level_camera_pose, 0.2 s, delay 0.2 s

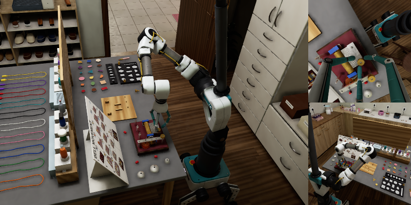R 90 1149 1065, 0 100 0, 69 0 -72, 33, tips 0 -23 200, 20 11 200, -20 12 199. Base. Camera 1228, 4 67 74, 100 -6 0
R522787516500600500569500428033t500500500i500500500m500500500 B500500500

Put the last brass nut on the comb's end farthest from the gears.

R517783541500600500585500448034
